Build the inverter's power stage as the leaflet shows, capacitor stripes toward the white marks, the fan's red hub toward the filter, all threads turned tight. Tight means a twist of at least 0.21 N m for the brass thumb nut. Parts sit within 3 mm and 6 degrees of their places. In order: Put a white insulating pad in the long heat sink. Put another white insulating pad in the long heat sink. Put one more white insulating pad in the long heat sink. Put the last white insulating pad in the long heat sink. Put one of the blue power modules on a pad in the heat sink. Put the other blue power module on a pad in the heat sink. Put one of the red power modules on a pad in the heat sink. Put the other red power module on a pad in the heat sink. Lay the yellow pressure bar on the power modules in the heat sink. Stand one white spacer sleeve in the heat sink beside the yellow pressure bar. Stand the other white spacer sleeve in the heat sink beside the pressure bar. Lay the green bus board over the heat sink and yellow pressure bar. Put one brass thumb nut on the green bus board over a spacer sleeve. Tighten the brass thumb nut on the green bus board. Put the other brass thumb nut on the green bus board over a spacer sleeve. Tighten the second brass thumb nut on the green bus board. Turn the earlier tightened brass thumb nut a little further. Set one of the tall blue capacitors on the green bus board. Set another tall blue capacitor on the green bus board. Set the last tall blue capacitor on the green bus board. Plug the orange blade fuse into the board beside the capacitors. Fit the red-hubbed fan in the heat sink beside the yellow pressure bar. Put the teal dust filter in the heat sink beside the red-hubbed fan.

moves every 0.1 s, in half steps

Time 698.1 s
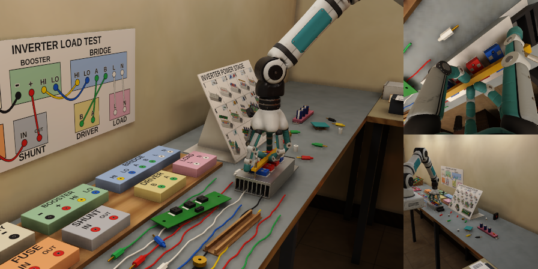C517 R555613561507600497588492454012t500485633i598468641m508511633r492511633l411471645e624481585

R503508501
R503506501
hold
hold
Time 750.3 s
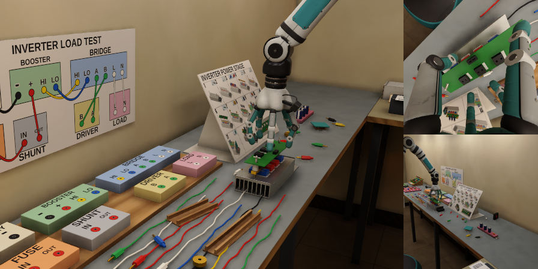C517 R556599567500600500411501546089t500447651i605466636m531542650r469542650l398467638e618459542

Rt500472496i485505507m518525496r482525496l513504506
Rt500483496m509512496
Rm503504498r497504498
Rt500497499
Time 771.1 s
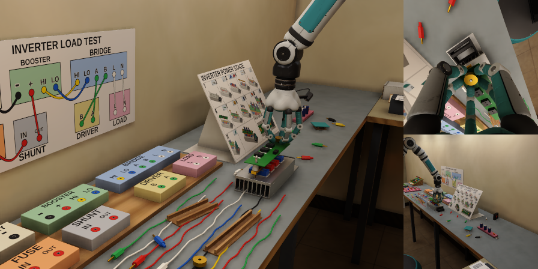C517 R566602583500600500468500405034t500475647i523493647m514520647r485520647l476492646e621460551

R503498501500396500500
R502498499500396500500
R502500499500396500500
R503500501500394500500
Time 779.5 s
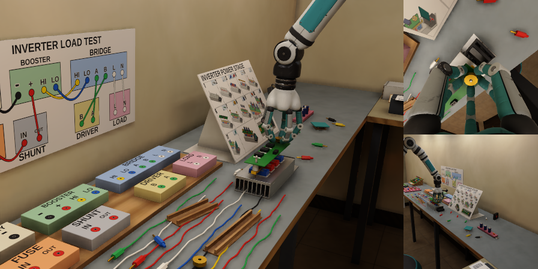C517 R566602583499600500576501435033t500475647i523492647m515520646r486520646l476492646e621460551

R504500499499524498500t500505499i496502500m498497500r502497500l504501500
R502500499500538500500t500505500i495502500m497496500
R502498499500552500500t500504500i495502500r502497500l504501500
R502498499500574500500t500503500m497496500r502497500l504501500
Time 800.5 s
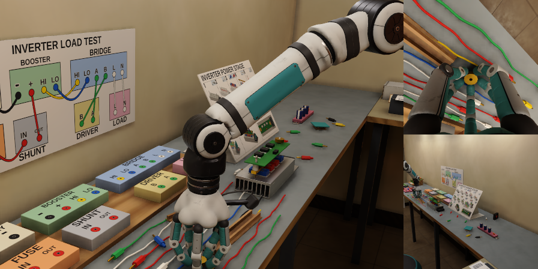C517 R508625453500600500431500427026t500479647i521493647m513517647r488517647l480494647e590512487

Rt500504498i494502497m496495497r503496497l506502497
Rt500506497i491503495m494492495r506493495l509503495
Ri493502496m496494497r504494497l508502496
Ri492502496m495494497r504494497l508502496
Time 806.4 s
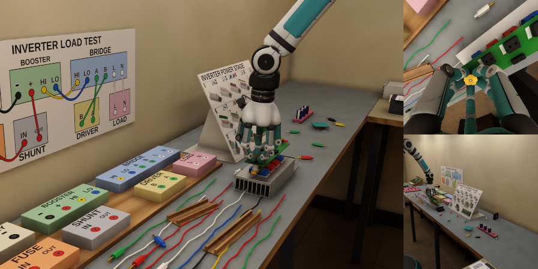C517 R544602540499600500588501453021t500481646i518494646m511515646r489515646l482494646e611463530

R501498502500574500500
R501500502500594500500
R501500502500604500500
R503498501500606500500i490502495l511502495
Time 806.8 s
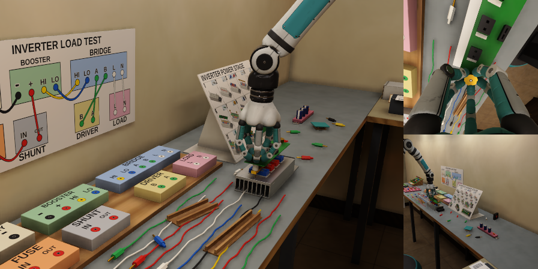C517 R544602540500600500539500408022t500481646i518493646m512515646r490515646l482494646e610463530

R503498501500606500500
R503500501500606500500
R503500501501606502500
R503498501501606502500
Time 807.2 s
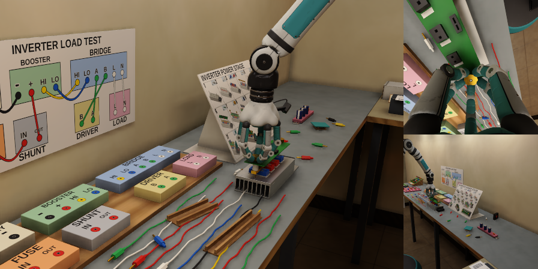C517 R544602540500600500462500407022t500481646i518493646m512515646r490515646l482494646e610463530

R503498501500604500500
R503500501500604500500
R503500501500606500500
R503498501500606500500
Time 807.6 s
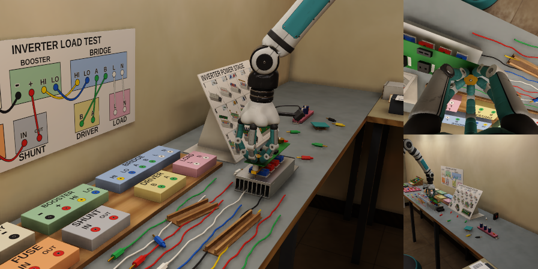C517 R544602540500600500408500461022t500481646i518493646m512515646r490515646l482494646e610463530

R503500501500604500500t500508496i490503495m492492495
R503500501501604502500
R503498501501604502500
R502500499501604502500
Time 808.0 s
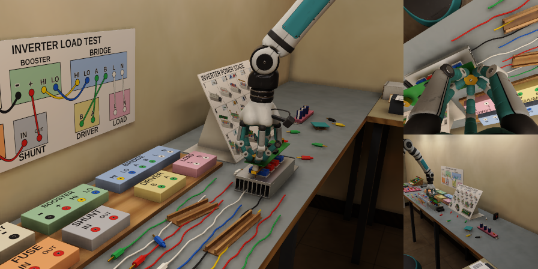C517 R544602540500600501404500528022t500481646i518494646m512515646r489515646l482494646e610463530

R502500499500606500500
R503498501498606501500
R503500501501604502500
R502500499501604502500
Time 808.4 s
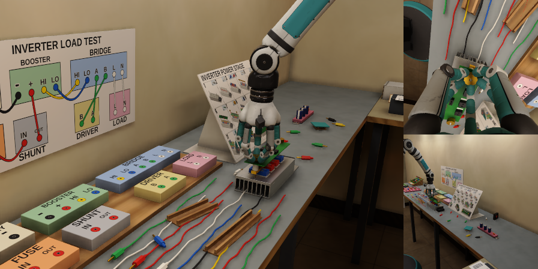C517 R544602540500600500461500592021t500481646i518494646m511516646r489515646l482494646e610463530

R502498499500604500500
R501500502500606500500
R501500502501606502500
R501498502501604502500
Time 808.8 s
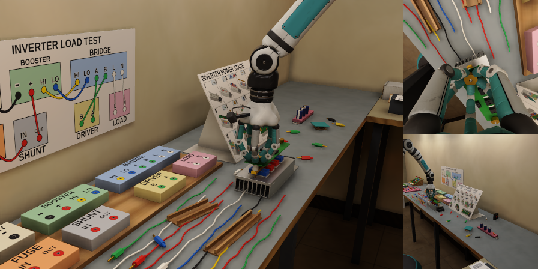C517 R544602540500600500537499593022t500481646i518494646m511516646r489515646l482494646e610463530

R501500502501604502500
R500500500501604502500
R500498500501604502500
R501498502500606500500i490501495m492491494l511504494
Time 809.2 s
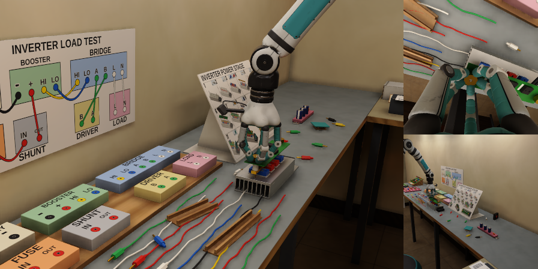C517 R544602540500600501592500540022t500481646i518494646m511516646r489515646l482494646e610463530

R501500502500586500500
R501500502501544502500
hold
hold
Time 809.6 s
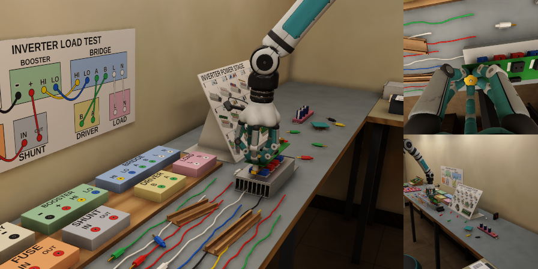C517 R544602540500600501600500502022t500481646i518494646m511516646r489515646l482494646e610463530

R503498501500500500500
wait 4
R503498501
hold
hold
hold
R503498501500494500500t500504498i495501498m496495497r503496498l506501498
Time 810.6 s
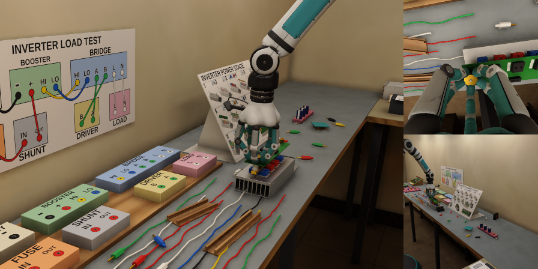C517 R544602540500600501600500502022t500481646i518494646m511516646r489515646l482494646e610463530

R501500502500482500500t500501500i499500500m500499500r500499500l501500500
R501500502500464500500t500499500i501500500m500501500r500501500l499500500
R503500501500444500500m501500500
R503500501498420501500t500499499i501499499m501501499r500501499l499500499
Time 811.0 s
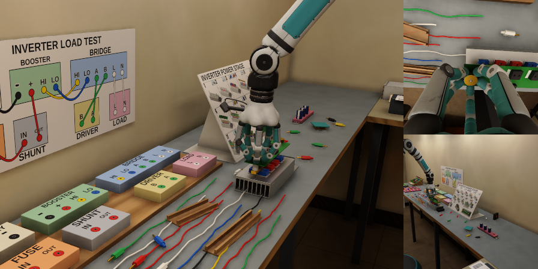C517 R544602540500600501596499527025t500480646i520494646m512517646r487516646l480493647e610463530

R503498501498402501500t500499500m501501500
R503498501500396500500t500497500i502498500m502502500r500502499l497499500
R503498501500394500500t500497500
R503498501500394500500t500498500
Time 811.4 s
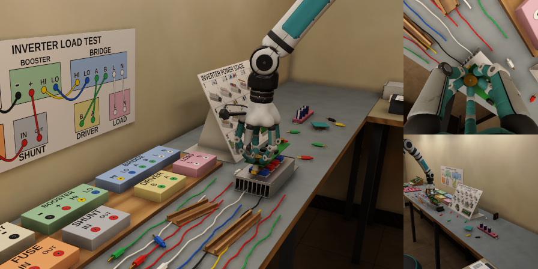C517 R544603540500600500551500586029t500477646i521493646m513519646r487518645l478493646e610463530

R503498501500394500500i502500500m501501500r499502501
R502498499500394500500t500499500l499500500
R502498499500394500500t500499501r499502501
R503498501500396500500
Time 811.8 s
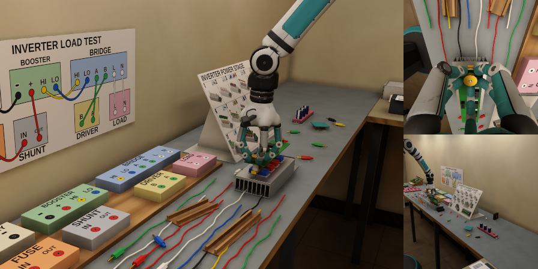C517 R544602540500600501485499599032t500476646i523493646m514519646r486519646l477493646e610463530

R503498501500396500500i501500501m500501501
R503498501499394498500r499500500
R503498501499394498500
R503498501500394500500
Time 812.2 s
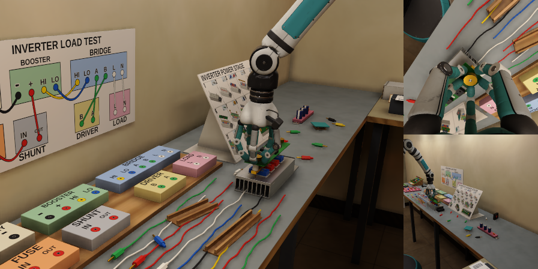C517 R544602540500600500414500551033t500475647i524492647m514520647r485520646l477493646e610463530

R503498501500394500500
R503498501500394500500
R503498501500394500500
R503498501500396500500
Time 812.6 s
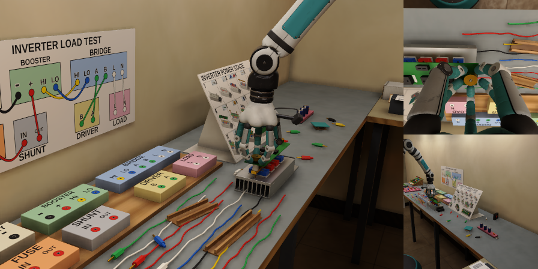C517 R544603540500600501403500474034t500475647i524492647m514520647r485520646l477493646e610463530

R503498501500396500500
R503498501500394500500
R502498499500394500500
R502498499500394500500
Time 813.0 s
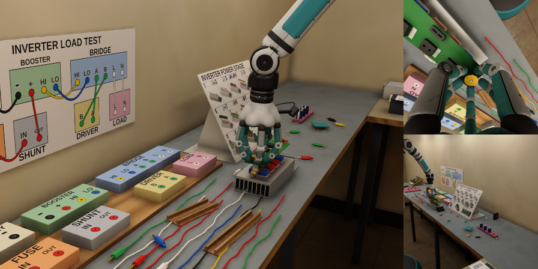C517 R544603540500600500450500413034t500475647i524492647m514520647r485520646l477493646e610463530

R503498501500394500500
R504498500500394500500
R504498500500394500500
R503498501500394500500
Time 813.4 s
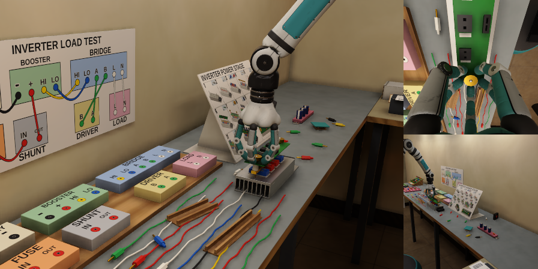C517 R544603540500600500527500404034t500475647i524492647m514520647r485520646l477493646e610463530

R503498501500396500500
R503498501500396500500
R503498501500394500500
R503496501500414500500
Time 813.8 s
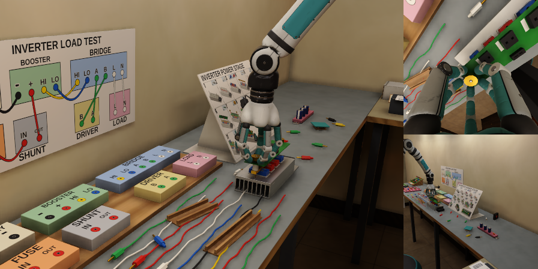C517 R544603540500600500587500451034t500475647i524492647m514520647r485520646l477493646e610463530

R503498501500456500500
R502498499
hold
R503498501500500500500
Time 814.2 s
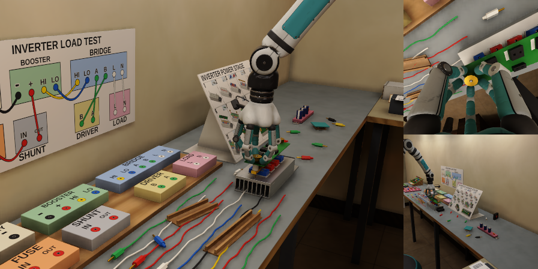C517 R544603540500600500595500469034t500475647i524493647m514520647r485520646l477493646e610463530

hold
hold
R503496501500512500500t500503500i496501500m498496500r502498501l502500501
R503494501500524500500t500505500i494501500m497495500r503497501l504501501
R503496501501538502500t500505500i494502499m497495499r503496500l505501500
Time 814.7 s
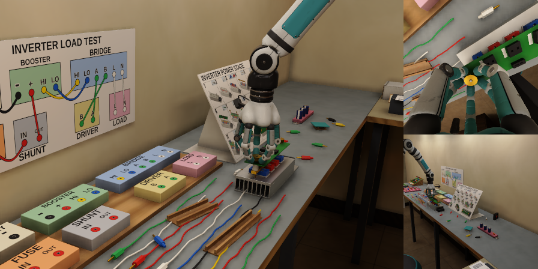C517 R544602540500600500591500458027t500479647i520493647m513517647r487518647l479493647e610463530

R503498501501552502500t500501500i497501499m498498499r502498499l502501499
R503498501498574501500t500504498i494502497m496494497r504494497l506502497
R503498501498594501500t500507496i490504494m493491494r507491494l510503494
R502498499500602500500t500508496i488504494m491490493r507489493l512503494
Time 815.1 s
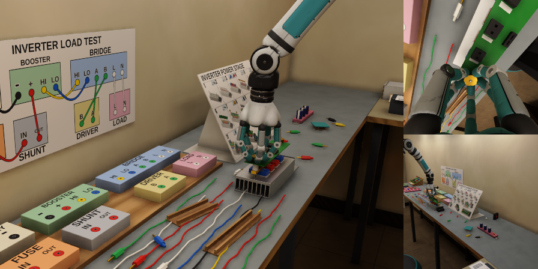C517 R544602540500600500551500414022t500481646i518494646m512515646r489516646l481494646e611463530

R502496499500604500500
R501496502500606500500i490504495
R501496502500606500500r506491495l510504495
R501496502500606500500
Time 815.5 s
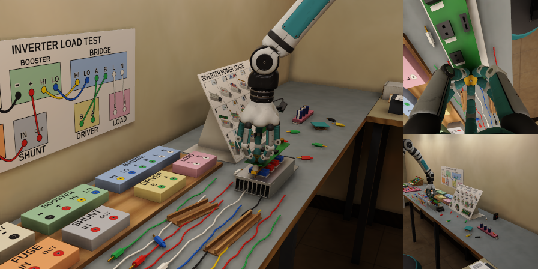C517 R544602540500600500476500403022t500482646i518494646m512514646r489516646l481494646e610463530

R501496502501606502500
R501496502501606502500
R501496502500606500500
R501496502500606500500
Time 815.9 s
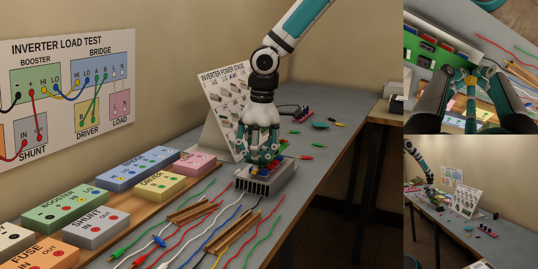C517 R544602540501600500414500449022t500482646i518494646m513514646r489516646l481494646e610463530

R501496502501606502500
R501496502501606502500m490492494
R501496502500606500500
R501496502500606500500
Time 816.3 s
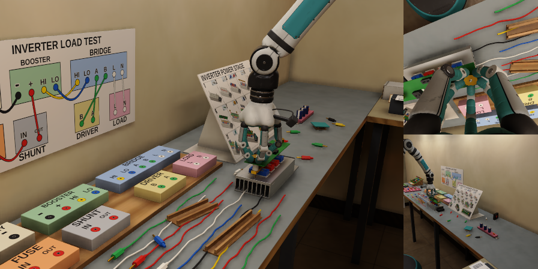C517 R544602540501600500403501525022t500481646i518494646m512514646r489516646l481494646e610463530

R501496502501606502500
R501496502501606502500
R501496504499606503500
R501496504498606501500
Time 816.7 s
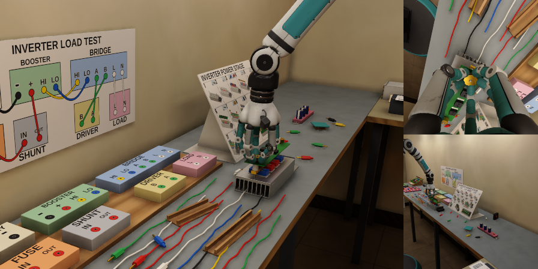C517 R544602540500600500450500587022t500481646i517494646m512514646r489516646l481494646e610463530

R503496503500606500500
R503496501500604500500
R503496501501604502500
R503496503500606500500
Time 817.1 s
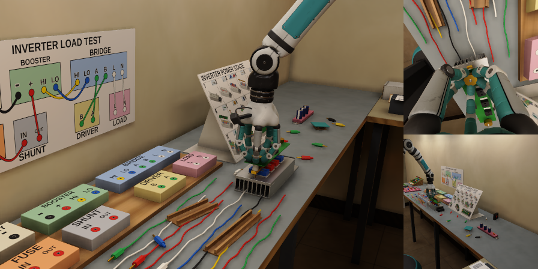C517 R544602540500600500526500597022t500481646i517494646m512514646r489516646l481494646e610463530

R503496501500606500500
R503496501500606500500
R503496501500606500500
R503496501500606500500
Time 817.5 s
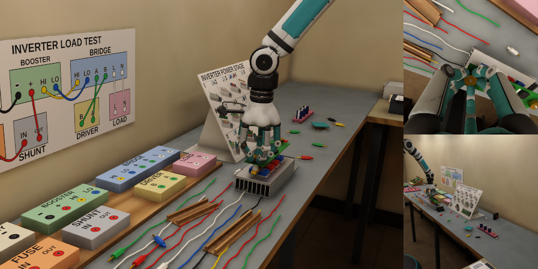C517 R544602540500600500587500549022t500481646i517494646m512514646r489516646l481494646e610463530

R503496501500606500500i490503494m490493494l510505494
R503496501500586500500
R503496501500544500500
hold
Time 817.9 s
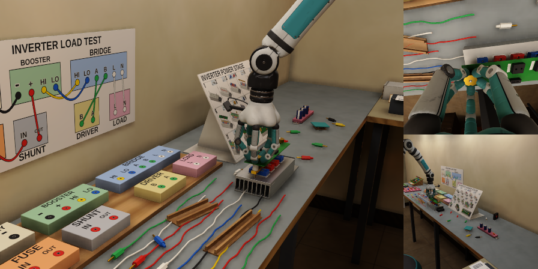C517 R544603540500600500600500503022t500482646i517494645m512515646r489516646l481494646e610463530

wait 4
R502494499
hold
hold
R503494501501494502500t500504498i494501497m494496497r504495497l506503497
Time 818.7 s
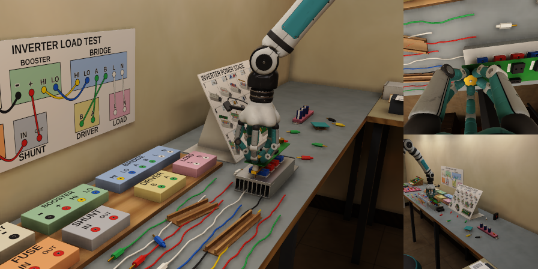C517 R544602540500600500600500503022t500482646i517494646m512515646r489516646l481494646e610463530

R503494501501484502500t500501500i499500500m499500500r500499500l501500500
R502494499500466500500t500499500i501500500m501500500r500501500l499500500
R502496499500444500500m501500500
R504498500500420500500t500499499i500499499m501500499r500501499l499500499
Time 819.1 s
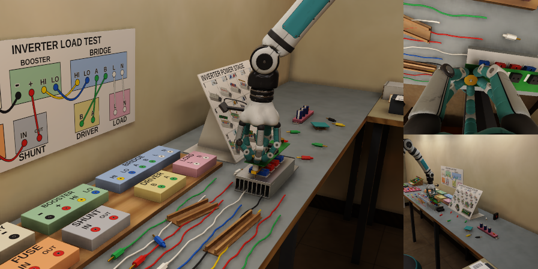C517 R544602540500600500594500535025t500480646i520494646m513517647r487517647l480494646e610463530

R504498500500404500500t500498500i500499499m501500499
R503498501500396500500t500496500i502498499m502502499r499502499l497499500
R503498501500394500500m502502499l498499500
R503498501500396500500i502499500m501503500r499502500
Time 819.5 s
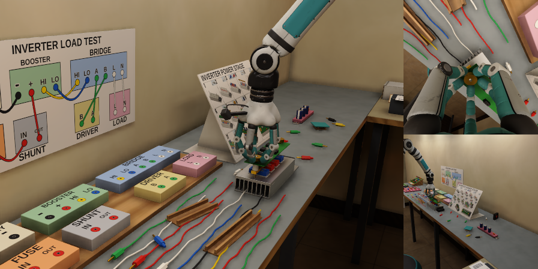C517 R544602540500600500543500590031t500476646i521493645m514518646r486519646l478493646e611463530

R503498501500396500500i502500502l499500501
R503498501500394500500r499501501l499500501
R503498501500394500500t500499501i502500501m500501501
R503498501500396500500
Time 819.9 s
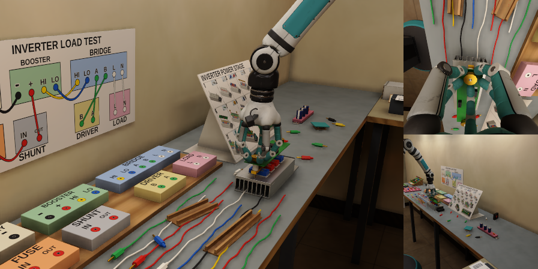C517 R544602540500600500475500597033t500476646i523493647m515520646r485520647l477493647e611463530

R503498501500396500500
R503498501500394500500
R503498501500394500500
R503498501500396500500
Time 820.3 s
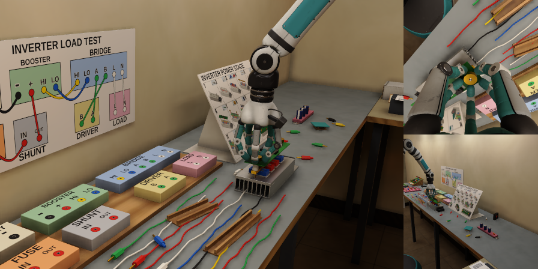C517 R544602540500600500414500551034t500475647i524492647m515520647r485520647l476493647e611463530

R503498501500396500500
R503498501500396500500
R503498501500394500500
R503498501500394500500
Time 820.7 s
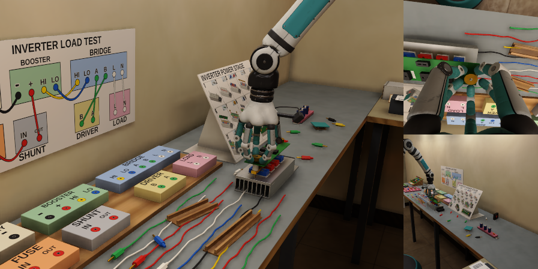C517 R544602540500600500406500466034t500475647i524492647m515520647r485520647l476493647e611463530

R502498499500396500500
R502498499500396500500
R504498500500394500500
R504498500500394500500
